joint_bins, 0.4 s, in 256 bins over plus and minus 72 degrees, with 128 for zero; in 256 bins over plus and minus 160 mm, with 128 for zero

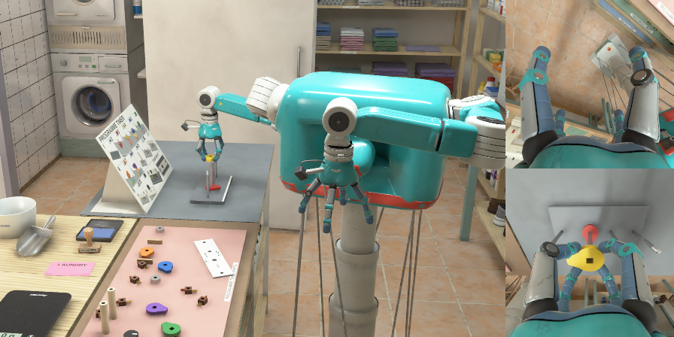R joints -64 9 84 98 -117 101 -58, -292 -590 142, 0 0 -100, -87 50 0, 38, tips 0 -26 123, 26 0 123, 0 26 122, -26 0 122. L joints 93 29 -66 91 -83 98 -8, 418 24 330, 0 0 -100, 0 -100 0, 126, tips 0 73 123, 73 0 123, 0 -73 123, -73 0 123. Torso joints 585. Base. Camera 1638 296 902, -87 -33 -35, -35 94 0

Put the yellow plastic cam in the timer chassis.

128 127 128 128 127 127 128 47 128 128 128 128 128 128 128 128 128 128 128 128 128 128 128 128 128 128 128 255 128 128 128 128 128 128 128 128 128 128 128 128 128 128 128 128
